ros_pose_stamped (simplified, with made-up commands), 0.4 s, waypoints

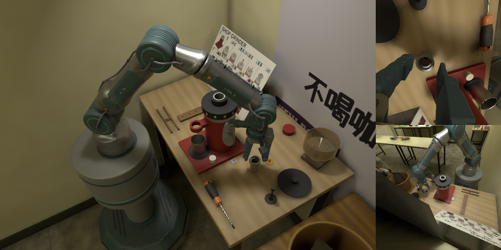R 499 -296 89, -14 7 -99, -91 38 16, 54. Base. Camera 157 -874 980, 15 67 -73, 94 -32 -10
pose: {position: {x: 0.4994, y: -0.2958, z: 0.0893}, orientation: {x: 0.553, y: -0.829, z: -0.067, w: 0.041}}
gripper: {position: 0.0536}
base: {forward: 0.0000, left: 0.0000, turn_left: 0.000}

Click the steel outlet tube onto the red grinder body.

pose: {position: {x: 0.5071, y: -0.2968, z: 0.0699}, orientation: {x: 0.553, y: -0.829, z: -0.066, w: 0.046}}
gripper: {position: 0.0476}
base: {forward: 0.0002, left: 0.0002, turn_left: 0.000}
